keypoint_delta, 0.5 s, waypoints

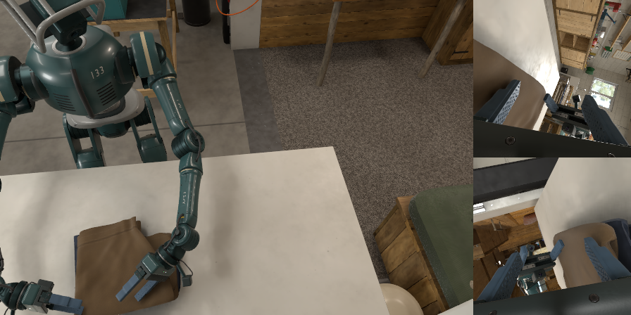R -413 975 213, 94 31 -12, -31 95 4, 84. L -281 982 243, -68 34 -65, -25 -94 -23, 84. Base. Camera 1086, 0 82 58, 100 0 0

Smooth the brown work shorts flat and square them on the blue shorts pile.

R536484500500499499500499499 L535486567502500498501500498 B500500500
